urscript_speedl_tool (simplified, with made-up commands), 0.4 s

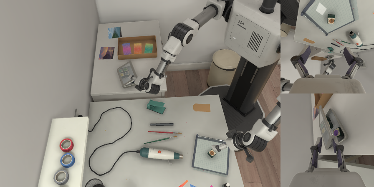R -110 1141 973, -52 48 71, 62 78 -7, 33. L 316 1064 509, -32 85 43, -80 0 -59, 96. Camera 1208, -5 80 60, 100 6 0

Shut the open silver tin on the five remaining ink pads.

right: speedl(in_tool([0.023, -0.001, -0.051, -0.29, -0.04, 0.80]), a=5)
right: rq_move(168)
left: speedl(in_tool([0.000, 0.000, 0.000, 0.00, 0.00, 0.00]), a=5)
left: rq_move(0)
